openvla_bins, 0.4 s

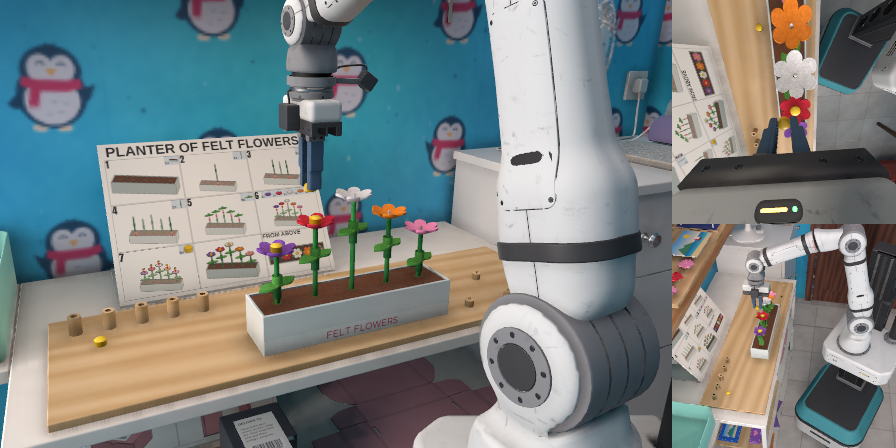R -38 -67 840, -2 95 31, 44 29 -85, 17. Base. Camera 454, 1 -95 -31

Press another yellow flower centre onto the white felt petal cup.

173 117 137 128 128 128 0 128 128 128
